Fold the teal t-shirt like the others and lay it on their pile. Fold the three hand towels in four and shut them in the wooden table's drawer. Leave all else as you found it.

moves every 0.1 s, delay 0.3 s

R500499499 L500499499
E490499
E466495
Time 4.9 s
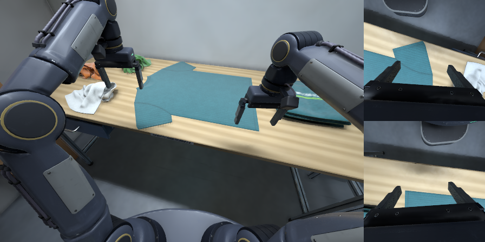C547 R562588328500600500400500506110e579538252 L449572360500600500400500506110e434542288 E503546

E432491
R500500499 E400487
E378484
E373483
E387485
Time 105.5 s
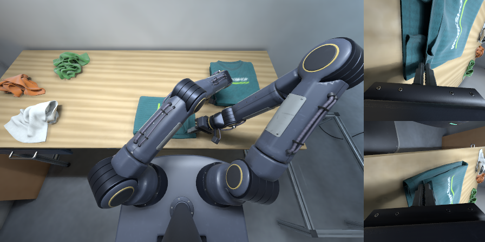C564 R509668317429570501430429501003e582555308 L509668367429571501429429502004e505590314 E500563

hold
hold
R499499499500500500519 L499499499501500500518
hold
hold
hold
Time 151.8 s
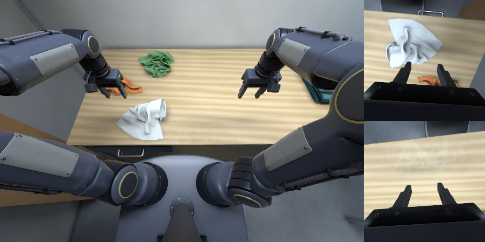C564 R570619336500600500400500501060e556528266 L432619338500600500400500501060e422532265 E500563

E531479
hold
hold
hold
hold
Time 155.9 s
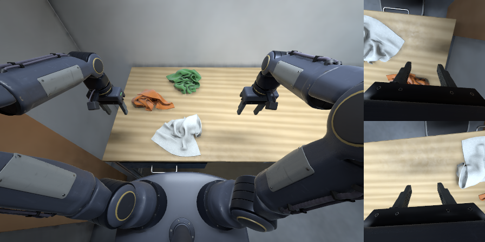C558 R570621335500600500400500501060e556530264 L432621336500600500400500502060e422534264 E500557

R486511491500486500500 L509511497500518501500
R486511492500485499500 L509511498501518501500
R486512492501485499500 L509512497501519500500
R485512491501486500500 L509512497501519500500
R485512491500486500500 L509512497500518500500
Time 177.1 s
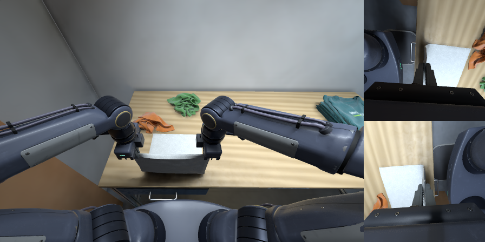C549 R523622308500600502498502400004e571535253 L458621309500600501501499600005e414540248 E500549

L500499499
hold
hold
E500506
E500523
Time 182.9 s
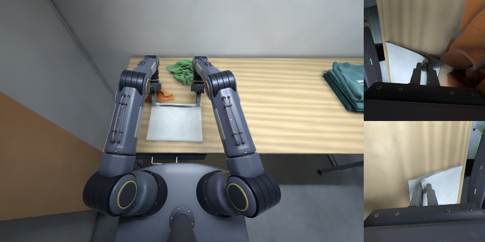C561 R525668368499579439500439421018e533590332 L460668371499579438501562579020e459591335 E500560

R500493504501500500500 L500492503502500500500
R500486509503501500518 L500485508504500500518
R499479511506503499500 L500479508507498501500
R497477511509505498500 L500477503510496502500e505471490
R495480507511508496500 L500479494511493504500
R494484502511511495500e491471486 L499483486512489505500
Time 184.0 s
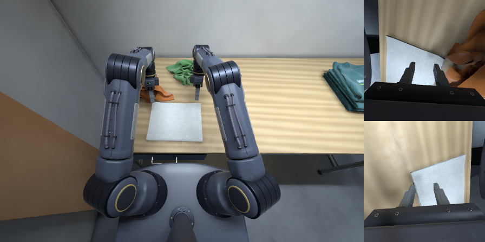C561 R522657374497589454484454412042e531576326 L460657370501590456487544589042e461567324 E500560

R491489500511513495500 L498489479511488505500
R488493499508514496500 L499494478508486504500
R485496498505515497500 L500497476505484503500
R482499499504516498500 L499500476504483502500
R482500499504517498500 L499502476503484502500e504489482
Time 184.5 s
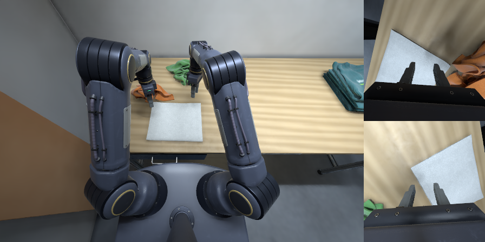C561 R518650375499597477458479412042e526562316 L459650359500598478461520590042e462548307 E500560

R482500498504517498500 L500502476503484501500e505490483
R481501498504517499500 L500502476504483502500
R482500498504517499500 L499502475504483502500
R482500498504517498500 L499502475504483502500
R482500499504516498500 L499501476504483501500
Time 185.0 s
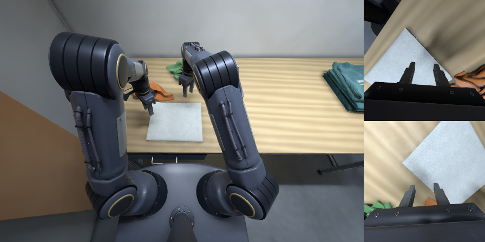C561 R508649375498599485432488428042e519560312 L458650346502599486435512575042e463540295 E500560

R482500499504516498500e482504491 L499502475503483501500
R482500499504517498500 L499502475503484502500
R481500498504517499500 L500502476504484502500
R479502498504516499500 L500503478504484502500
R476504499503515498500 L499504481503484501500
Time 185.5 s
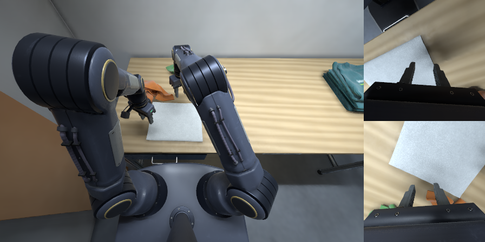C561 R499650375498600493413495452042e511560307 L457652334502600494414505551042e463535284 E500560

R471507499502513498500 L499507487501487500500
R466511499501511498500 L500510492500489498500
R463513499501510497500 L500512495499490497500
R460514498501509497500 L500512496499490497500
R460513498501509498500 L500512496500491498500
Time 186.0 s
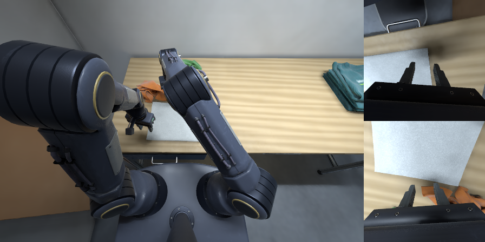C561 R486652375501600499402501479042e502565304 L457654324501600500403501525042e465533277 E500560

R463512499500509498500 L500511496500492498500
R471510499500507499500 L500509497500493498500e500504510
R480508499500505499500 L501506499500495499500
R490503499 L501502499500497499500
L501500499
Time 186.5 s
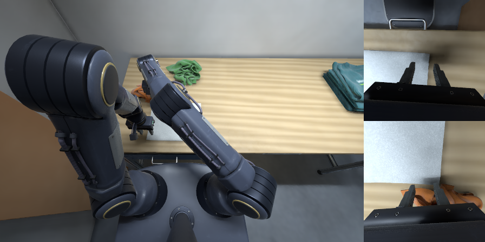C561 R465659375506600499400506497042e492580306 L456661322505600500400505507042e464535283 E500560

L501499499500500500500
L501499499
hold
hold
R501502499501501500500 L501502499
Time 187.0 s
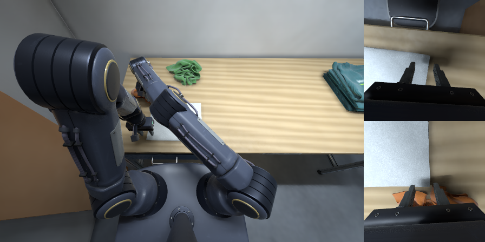C561 R459661374507600499400507501042e491586307 L456663321507600500400507501042e464535285 E500560

R501506500501502499500 L502505499500501499500
R502511500500503499500 L502509500500501498500
R502514501500503498500 L501512501500501498500
R502514501501503498500 L502513500500501498500
R502515500501504498500 L502513500500502498500
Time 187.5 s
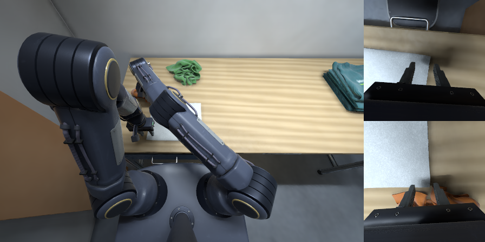C561 R459663375508600500400508503042e490587307 L457664321508600500400508503042e464536287 E500560

R502512499500503498500 L502510500500501498500
R501507499 L501506500
R501503500500501500500 L501502499501501499500
L501500499
L501500499500500500500
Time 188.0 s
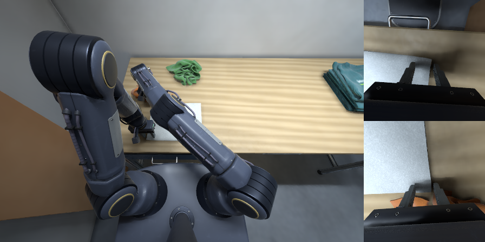C561 R460671375512599499401512509042e490593309 L457671322512599499401512504042e459539295 E500560

hold
L501499499
hold
R501500499 L500500499
R501502499 L501501499
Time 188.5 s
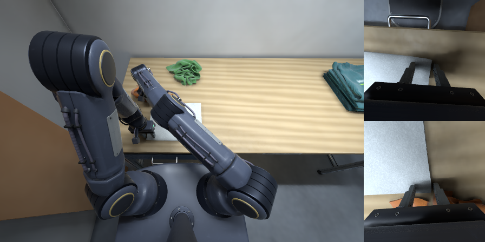C561 R460671375512599499401512510042e490594309 L457672322512599500401512505042e458540296 E500560

R501503499 L501502500
R501503499
R501502499 L501501499
R501502498 L501502499
R501503498
R501503499 L500501499
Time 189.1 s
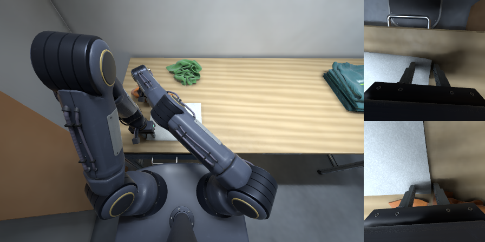C561 R460673375512599499401512510042e490595309 L457672322512599499401512505042e458540297 E500560

R501503499 L501502499
R501502499500500500494 L501502499500500500494
R501502499 L501502500
hold
L500501499
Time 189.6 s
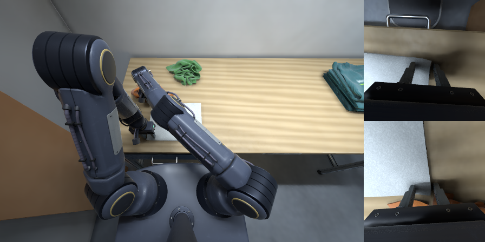C561 R460674375512599499401512509042e490595310 L457674322512599500401512505042e457541299 E500560

L501502499
hold
hold
L500501499
hold
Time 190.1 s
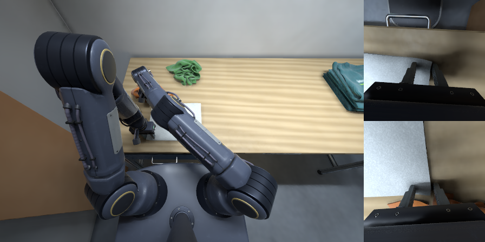C561 R460674376512599499401512509042e490595310 L457674322512599500401512505036e457541299 E500560

hold
R500502499500500500493 L501501499500500500494
R502502499500500499500 L502501499500500499500
R503502499500500498493 L503501499500500498490
R504502499500500498500 L505501499500500497500
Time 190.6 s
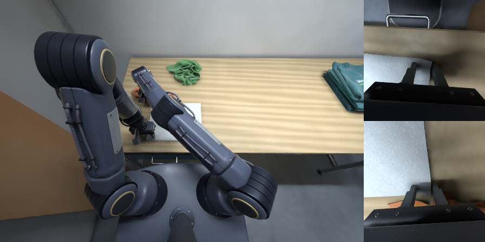C561 R460674376512599499401512509032e490596310 L457674322512599500401512505036e457541299 E500560

R503502499500500498493 L505501499500500497490
R504502499500500497500 L505501499500500496500
R504503499500500497494 L503501499500500497495
R505502498499500497500 L504501499500500497500
R505502498499500498493 L504501499500500497492
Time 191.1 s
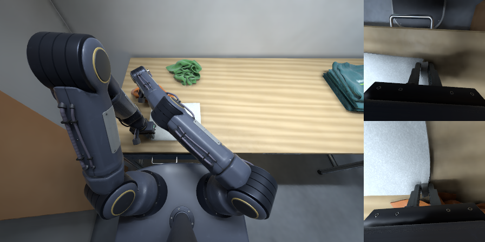C561 R461674375517599499402517509019e489597310 L459674322517599499402517505018e454541300 E500560

R505502499500500498493 L504501499500500497493
R505502499500500497494 L504500499499500497494
R506502499500500496494 L506500498499500497494
R506501499499500497494 L506501498500500497494
R505502499
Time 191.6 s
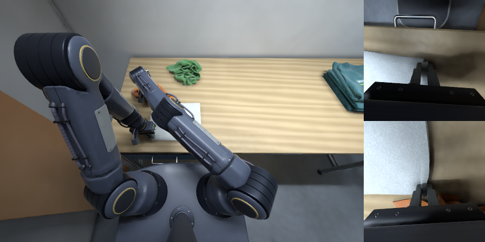C561 R462674375521598499403521509012e490599310 L460674322522598500403522505013e449542300 E500560

R504502499500501499500
L502501499
R502502499
hold
R502503499
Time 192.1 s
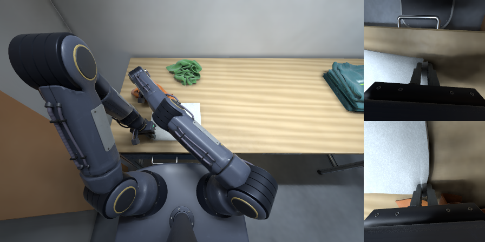C561 R464674375525597498404525509011e490601311 L461674322526597499403526505013e447542301 E500560

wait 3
Le489502502
Le480502502
Le477503501
Le478504501
Le479504501
Le480505501
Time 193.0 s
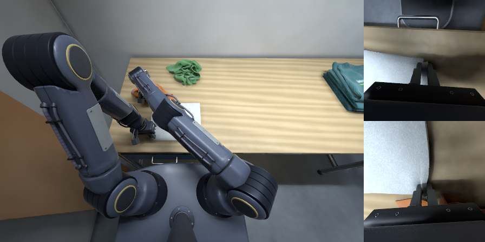C561 R464674375525597498404526509011e490601311 L461674322525597499403525505013e443542301 E500560

Le481505501
Le482505501
R503500499500499501500 L503498498
R505496499500498502500 L505494498500499501500e499497495
R508489499500497503500 L507488498500498503500e510491489
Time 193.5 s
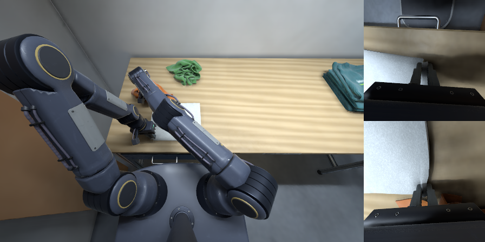C561 R464674375526597498404526509011e490601311 L461674322526597499403526505013e433544300 E500560

R510482499500496504500 L509482498500498505500e518486483
R512479499500495506500 L512479498500498506500
R513479499500496507500 L513479498500498507500
R514480499500498507500 L513481499500499508500
R514482499500499508500 L514482499500500508500
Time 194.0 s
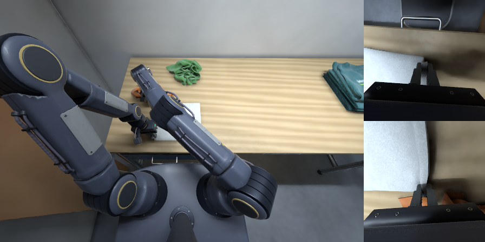C561 R466670375522598499403522505010e489593308 L464669321522598500403522503012e434540295 E500560

R515483499500500509500 L516483499500500509500
R517483499500500509500 L517484498500500509500
R518485499500500509500 L517485499500500509500
R518486499500500509500 L518486499500500509500
R519487499500500509500 L519487499500500510500
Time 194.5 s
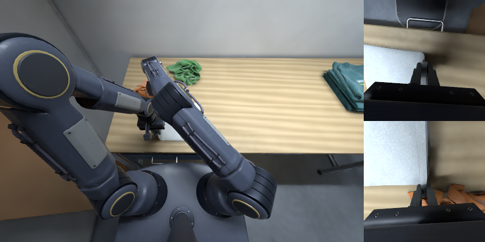C561 R473660375507600500400507501010e495576305 L471659321508600500400508501012e447534285 E500560

R520488499500500509500 L520489499500500510500
R520489499500500509500 L520490499500500509500
R520489500500500509500 L520490499500500509500
R520491499500500510500e522485502 L520491499500500509500
R520493499500500510500e522487503 L520493498500501509500
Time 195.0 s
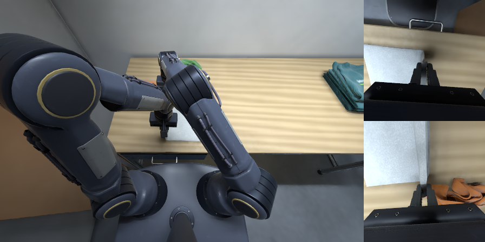C561 R483653375490600500400490501010e505563305 L480652321490600500400490501012e459532280 E500560

R520497499500500509500e524490505 L520497498500501509500
R520501499500500508500 L520502499500500509500
R520504499500500509500 L520505499500500509500
R519506499500500509500 L520507499500500508500
R519509499500500508500 L520509499500500508500
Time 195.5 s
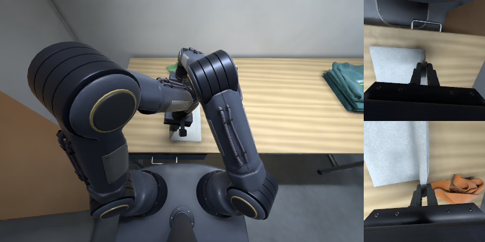C561 R492649374475597500403475501010e518555306 L490648321475597501403475502012e473535278 E500560

R519510500500501508500 L520511499500500508500
R519511499500501509500 L519512499500500508500
R518512499501500508500 L517512499500500508500
R516513499501500508500 L516513499500500508500
R515514499500500508500 L516515499500500508500
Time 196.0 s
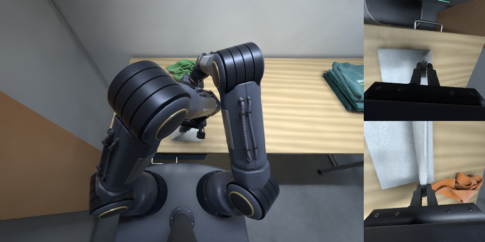C561 R503653374460592500408460501010e531554311 L500652321460592501408460501013e490543279 E500560

R516515499500500507500 L515516499500500507500
R515515499500500507500 L514515499500500506500
R515516499500500506500 L515516499500500506500
R515516499500500505500e513514511 L516516499500500505500e515522511
R512513499500500504500 L512514499500500503500e509517512
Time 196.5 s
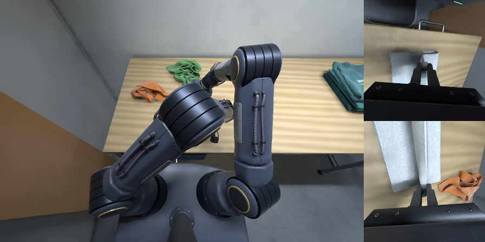C561 R512661374446584501416446501010e543557317 L510660321445584500416445501013e505555280 E500560

R508509499 L508510499500500502500e507513507
R504505499500500501500 L505506499e505508502
Le501503501
hold
hold
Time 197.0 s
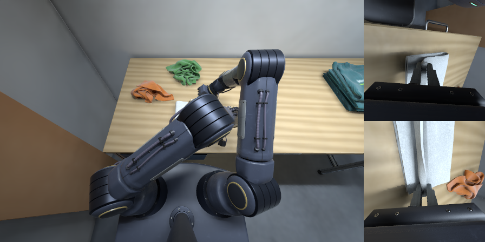C561 R519668374439579501421439501010e551563322 L517668320439579500421439501013e512565284 E500560

R500499500
hold
hold
L498499499
hold
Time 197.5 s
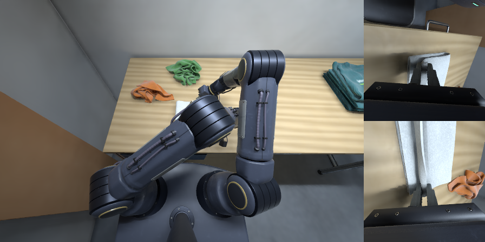C561 R520669374438579500421438501010e551564322 L518669320439579500421439501013e513566284 E500560

hold
R498495499501500500522 L499496499501500500520
R497491499 L500494499e496496503
L500495499e496498505
R499498499
hold
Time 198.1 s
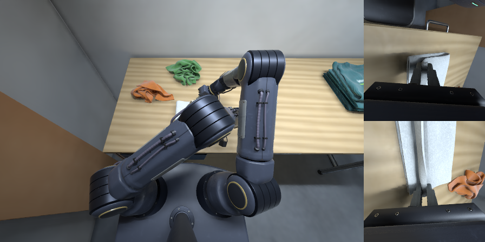C561 R520669374438579501421438501010e551563322 L518668320439579501421439501013e512566284 E500560

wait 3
R499499499
R498499499 L499499499
hold
hold
R499499499500500499500
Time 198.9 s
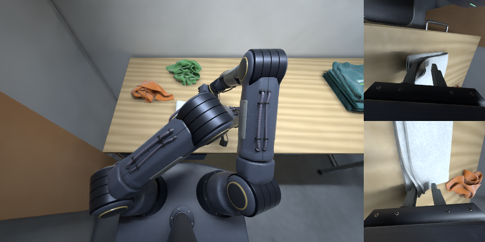C561 R520667374438579501421438501032e551562321 L518667320439579501421439501033e511565285 E500560

hold
R500498499 L500498499
R504492499500500498500 L503492499500500498500
R509485499500500496510 L507485500500500496510
R512478499501499492500 L507479499500500492500
